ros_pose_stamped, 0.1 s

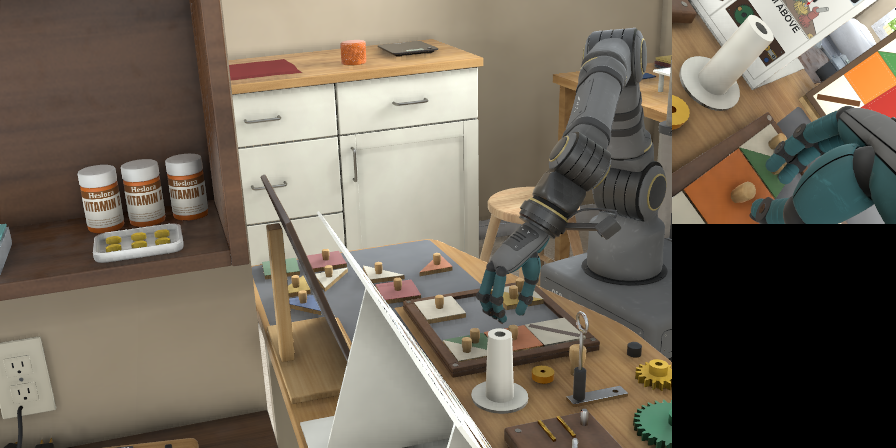R 497 240 56, 5 -3 -100, 100 -1 5, 22, tips 13 22 105, 20 56 105, 6 57 105. Base. Camera 1101 1042 568, -38 -85 -35, -90 43 -7
pose: {position: {x: 0.4967, y: 0.2398, z: 0.0561}, orientation: {x: 0.711, y: 0.702, z: 0.009, w: 0.026}}
gripper: {position: 0.0219}
thumb: {thumb_x: 0.0125, thumb_y: 0.0220, thumb_z: 0.1047}
index: {index_x: 0.0203, index_y: 0.0562, index_z: 0.1053}
middle: {middle_x: 0.0056, middle_y: 0.0567, middle_z: 0.1053}
base: {forward: 0.0000, left: 0.0000, turn_left: 0.000}

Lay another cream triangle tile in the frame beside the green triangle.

pose: {position: {x: 0.5044, y: 0.1864, z: 0.0637}, orientation: {x: 0.705, y: 0.709, z: 0.007, w: 0.021}}
thumb: {thumb_x: 0.0126, thumb_y: 0.0217, thumb_z: 0.1047}
index: {index_x: 0.0203, index_y: 0.0563, index_z: 0.1053}
middle: {middle_x: 0.0056, middle_y: 0.0568, middle_z: 0.1053}
